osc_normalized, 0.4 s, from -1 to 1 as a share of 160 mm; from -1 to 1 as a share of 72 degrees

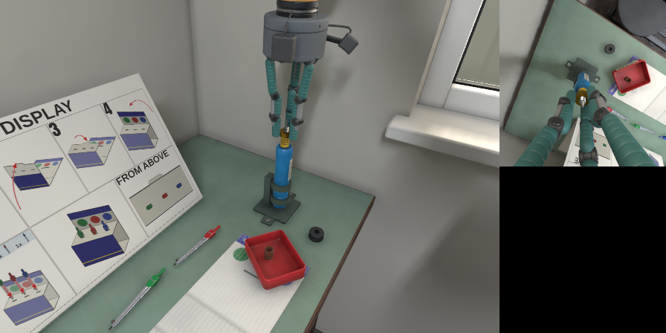R 554 -225 980, 0 -1 -100, -95 32 0, 22. Base. Camera 323 268 1258, 44 -70 -56, -84 -54 2

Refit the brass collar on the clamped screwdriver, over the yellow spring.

[0.005, -0.003, 0.000, 0.000, 0.000, 0.000, 0.44, 0.000, 0.000, 0.000]
